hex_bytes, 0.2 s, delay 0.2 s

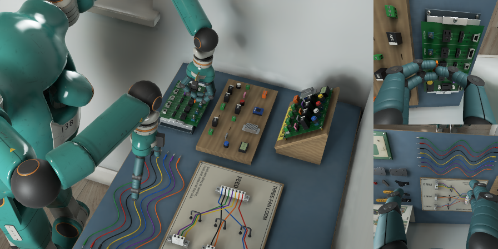R -48 1097 1016, 0 100 0, 24 0 97, 126, tips 0 -75 146, 12 74 147, -12 74 147. L 94 1293 1524, -6 100 2, -94 -7 33, 0, tips 0 8 129, 12 -7 131, -12 -3 129. Base. Camera 1357, 3 68 73, 100 -5 0

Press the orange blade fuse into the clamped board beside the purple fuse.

8008008008008008000008008008008008008008008008007C68B685D800800800FFF800800800800800800800800800800800800
